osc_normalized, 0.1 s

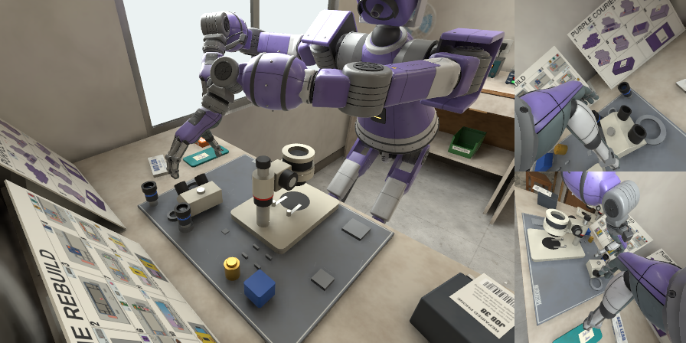R 447 -311 217, 0 1 -100, 76 65 0, 90, tips 15 -6 124, 24 99 125, 6 99 125, -10 40 66. L 626 -180 144, 0 0 -100, -99 10 0, 96, tips 15 18 120, 21 -111 121, 4 -111 123, -12 -112 118. Base. Camera 932 361 514, -58 -60 -55, -72 69 -1

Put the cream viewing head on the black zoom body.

[0.000, 0.000, 0.000, 0.000, 0.000, 0.000, -0.88, 0.000, 0.000, 0.000, 0.000, 0.000, 0.000, 0.000, 0.000, 0.000, 0.000, 0.000, 0.000, 0.003, -0.008, -0.065, 0.000, 0.000, 0.000, -1.00, 0.000, 0.000, 0.000, 0.000, 0.000, 0.000, 0.000, 0.000, 0.000, 0.000, 0.000, 0.000, 0.000, 0.000, 0.000]
